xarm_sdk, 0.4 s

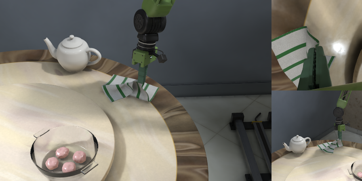R 752 5 76, 8 27 -96, 25 93 28, 2. Camera 466 1324 1089, 18 -77 -61, -98 -22 -1
arm.set_servo_cartesian([751.7, 5.2, 76.1, 163.9, 0.2, 164.6])
arm.set_gripper_position(16)

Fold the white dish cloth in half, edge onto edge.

arm.set_servo_cartesian([726.3, -39.9, 54.9, 164.1, 0.0, 164.6])
